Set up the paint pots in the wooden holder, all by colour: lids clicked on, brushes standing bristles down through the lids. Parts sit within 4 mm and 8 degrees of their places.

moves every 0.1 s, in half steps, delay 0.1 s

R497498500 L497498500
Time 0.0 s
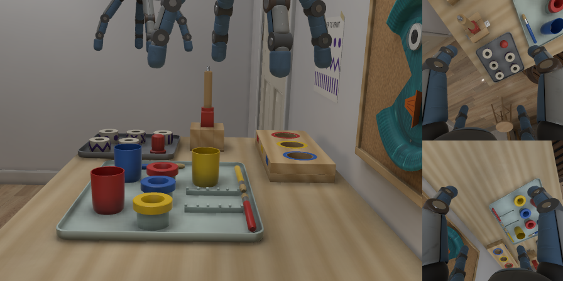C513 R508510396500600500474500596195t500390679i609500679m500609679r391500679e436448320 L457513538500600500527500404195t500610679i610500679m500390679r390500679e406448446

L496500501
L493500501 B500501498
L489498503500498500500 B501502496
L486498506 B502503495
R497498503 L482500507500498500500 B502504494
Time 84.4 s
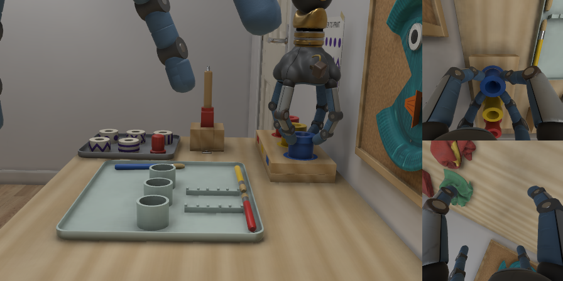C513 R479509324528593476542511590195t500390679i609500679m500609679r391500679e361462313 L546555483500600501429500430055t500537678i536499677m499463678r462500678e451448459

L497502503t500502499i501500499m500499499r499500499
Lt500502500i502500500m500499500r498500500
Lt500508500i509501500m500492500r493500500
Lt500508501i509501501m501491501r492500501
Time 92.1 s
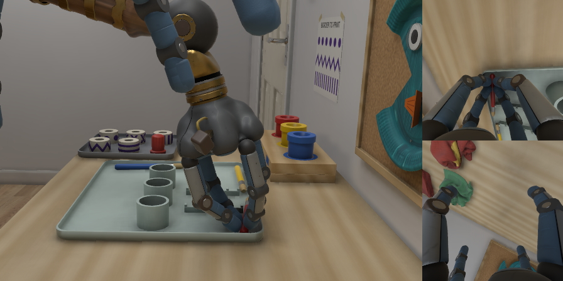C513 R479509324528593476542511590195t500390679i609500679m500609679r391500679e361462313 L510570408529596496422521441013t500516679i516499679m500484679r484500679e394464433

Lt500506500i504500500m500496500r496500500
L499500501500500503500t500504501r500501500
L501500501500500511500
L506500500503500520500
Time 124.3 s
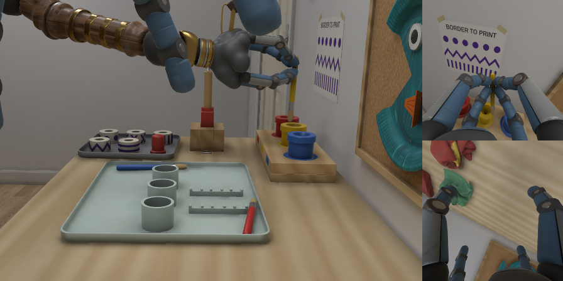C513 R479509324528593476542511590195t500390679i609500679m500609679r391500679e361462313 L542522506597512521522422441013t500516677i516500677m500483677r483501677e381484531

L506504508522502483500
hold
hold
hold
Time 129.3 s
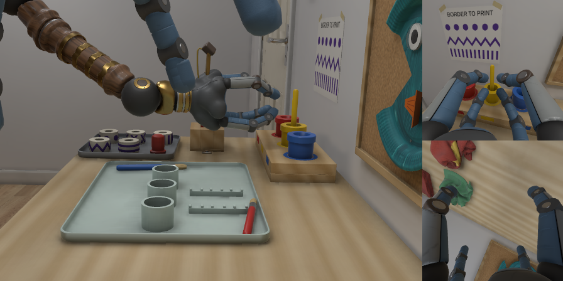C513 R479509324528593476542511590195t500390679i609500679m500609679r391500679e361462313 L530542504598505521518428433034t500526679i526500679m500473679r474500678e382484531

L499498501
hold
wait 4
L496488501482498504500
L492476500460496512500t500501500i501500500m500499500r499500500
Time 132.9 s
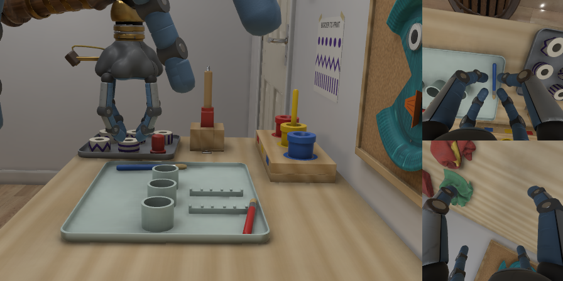C513 R479509324528593476542511590195t500390679i609500679m500609679r391500679e361462313 L457555478500600500421500561036t500528679i527500679m500472679r473500678e360487514

L497524503
hold
hold
hold
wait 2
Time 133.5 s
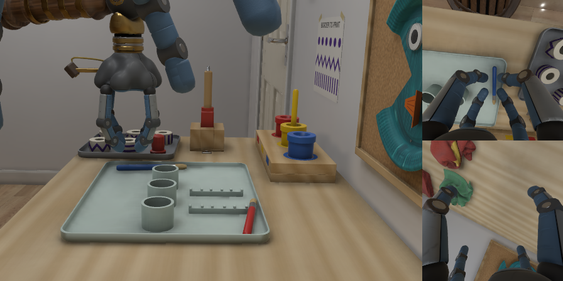C513 R479509324528593476542511590195t500390679i609500679m500609679r391500679e361462313 L457560479500600500421500561036t500528679i527500679m500472679r473500678e360487516

hold
L496524501
L494548503
L496548504
L497536503
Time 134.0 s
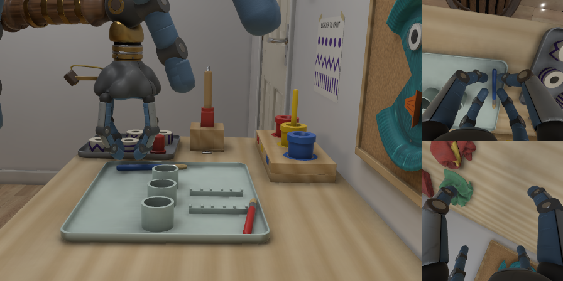C513 R479509324528593476542511590195t500390679i609500679m500609679r391500679e361462313 L457565479500600500421500561036t500528679i527500679m500472679r473500678e360487516

L499526499
L499516496
hold
L499502501r499500501
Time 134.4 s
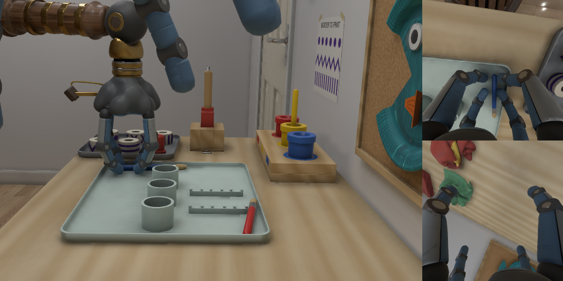C513 R479509324528593476542511590195t500390679i609500679m500609679r391500679e361462313 L457571478500600500421500561035t500527679i527500679m500473679r473500678e360487515

Lt500498500i498500500m500502500r501500500
Lt500496500i496500500m500504500r504500500
Lt500496500i495500500m500504500
Lt500496500i495500500m500504500r504500500
Lt500496500i495500500m500504500r504500500
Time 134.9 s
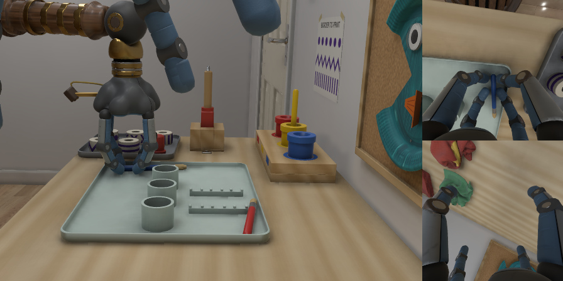C513 R479509324528593476542511590195t500390679i609500679m500609679r391500679e361462313 L457571478500600500421500561029t500524679i524500679m500476679r476500679e360487515

Lt500496500i496500500m500504500r504500500
Lt500499500i499500500m500501500r502500500
Lt500498499i496500498m500503498r503500498
Lt500497497i493500496m500506496r506500496
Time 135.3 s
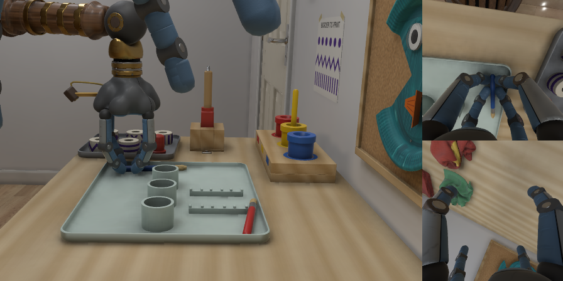C513 R479509324528593476542511590195t500390679i609500679m500609679r391500679e361462313 L457571478500600500421500561021t500520679i520500679m500480679r479500679e360487515

Lt500497498m500505497r505500497
Lt500497499m500504499
Lt500497499i496502498
Lr503499499
hold
L499500501
L499498501
Li496503499m499503499
L499496501t500497499
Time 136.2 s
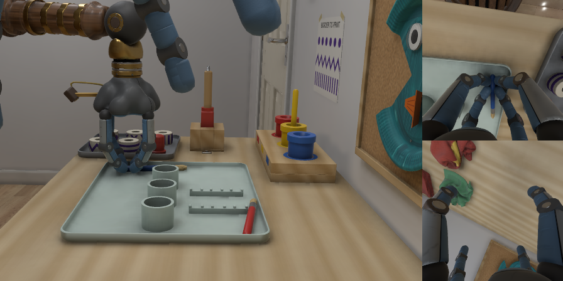C513 R479509324528593476542511590195t500390679i609500679m500609679r391500679e361462313 L457571478500600500421500561016t500518677i517499677m501483677r482500677e360487515

L499492501i497503499
L499488501
L500474503
L499462501m498502499
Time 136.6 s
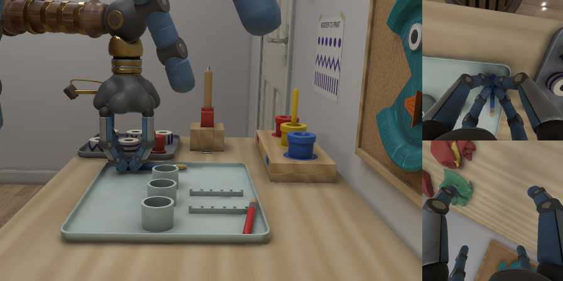C513 R479509324528593476542511590195t500390679i609500679m500609679r391500679e361462313 L457570478500600500421500561014t500517677i516500677m501484677r483500676e360487515

L499460501
L499464501
L499478501r501498500
hold
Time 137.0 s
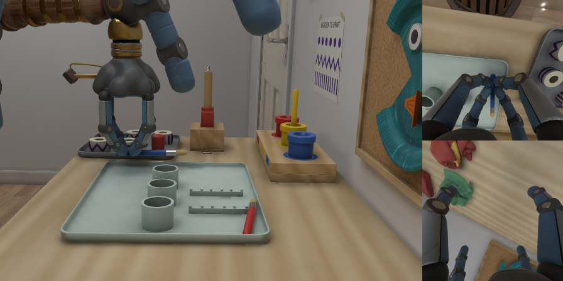C513 R479509324528593476542511590195t500390679i609500679m500609679r391500679e361462313 L457561478500600500421500561014t500517677i516500677m500484677r483500676e359486516

hold
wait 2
L500500503
hold
L499500501i498503499
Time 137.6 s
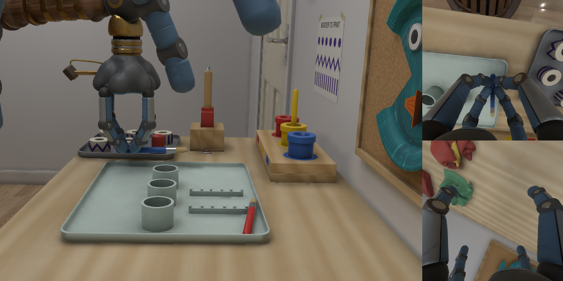C513 R479509324528593476542511590195t500390679i609500679m500609679r391500679e361462313 L457561478500600500421500561014t500517677i516500677m500484677r483500677e359487516

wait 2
L499498501
L499496501
L499492501
L499488501
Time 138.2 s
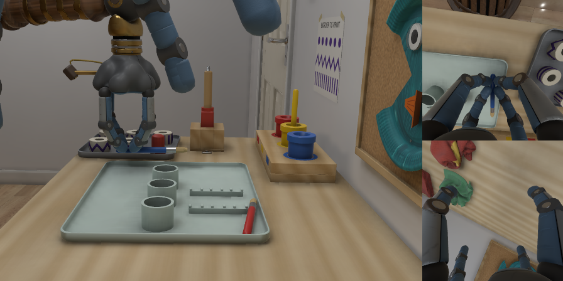C513 R479509324528593476542511590195t500390679i609500679m500609679r391500679e361462313 L457561478500600500421500561014t500517677i516500677m500484677r483500677e359487516

L500470503
L504454501501504499500
L516450501506518491500t500497498
L527456501510532484500
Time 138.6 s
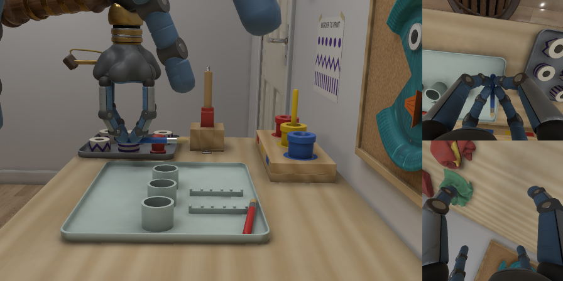C513 R479509324528593476542511590195t500390679i609500679m500609679r391500679e361462313 L457554478500600500422500562014t500517677i516500677m500484677r483500677e359487516

L535464501514546477500m497502499
L542472503520556474500t500499500i497499498m500502498r503500498
L548474502524560476500
L552474501527558476500
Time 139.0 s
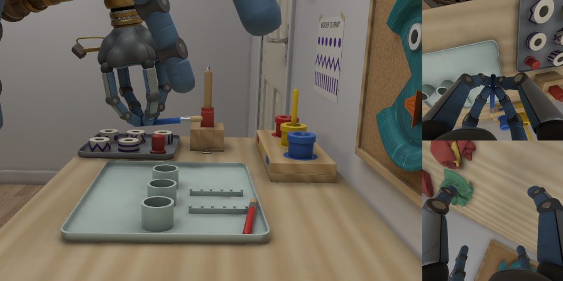C513 R479509324528593476542511590195t500390679i609500679m500609679r391500679e361462313 L466546479517598508447502585013t500516676i516501677m500484677r483500677e360486518

L561474501532556476500
L565474502535556476500
L568476502538554478500
L566478504541552481500
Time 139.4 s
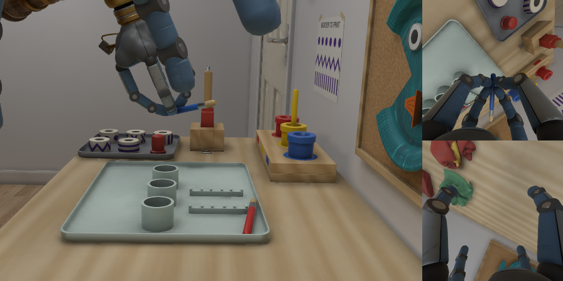C513 R479509324528593476542511590195t500390679i609500679m500609679r391500679e361462313 L480540479539590518488486598012t500516677i515499676m501484676r484501676e363486519

L562480502544552481500e523502503
L562480502547548481500e521502504
L562480502549546484500
L561482504552544484500
